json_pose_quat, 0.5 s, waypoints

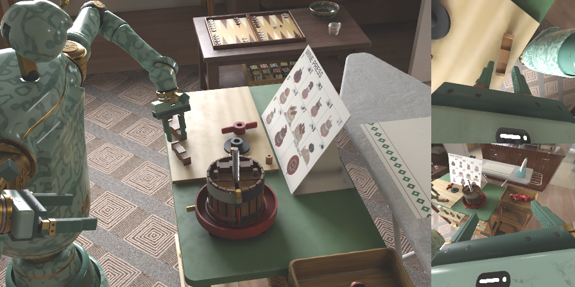R 298 -378 451, 77 51 -38, 61 -75 26, 110. L 339 372 78, 17 -27 -95, -84 -54 0, 38. Base. Camera 636 -1129 1172, -9 80 -60, 100 10 -3
{"right": {"position": [0.298, -0.378, 0.451], "rotation": [0.082, -0.756, -0.347, -0.549], "gripper": 0.110}, "left": {"position": [0.339, 0.372, 0.078], "rotation": [0.078, 0.867, -0.472, 0.139], "gripper": 0.038}, "base": [0.000, 0.000, 0.000]}

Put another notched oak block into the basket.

{"left": {"position": [0.338, 0.373, 0.036]}}
